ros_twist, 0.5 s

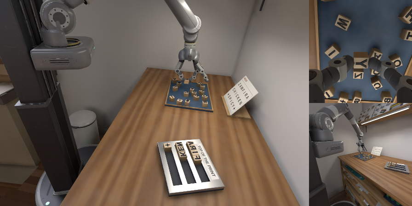R 669 54 94, 6 -1 -100, 96 -28 6, 22, tips 0 -23 176, 30 111 168, 0 23 178, -30 112 167. Base. Camera 282 -809 484, 19 83 -53, 98 -20 5

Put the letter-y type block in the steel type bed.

twist: {linear: {x: -0.113, y: -0.227, z: 0.000}, angular: {x: -0.01, y: -0.02, z: 0.11}}
gripper: {position: 0.007}
thumb: {thumb_x: 0.000, thumb_y: 0.000, thumb_z: 0.000}
index: {index_x: 0.000, index_y: 0.000, index_z: 0.000}
middle: {middle_x: 0.000, middle_y: 0.000, middle_z: 0.000}
ring: {ring_x: 0.000, ring_y: -0.003, ring_z: 0.002}
cmd_vel: {linear: {x: 0.000, y: 0.000}, angular: {z: 0.000}}
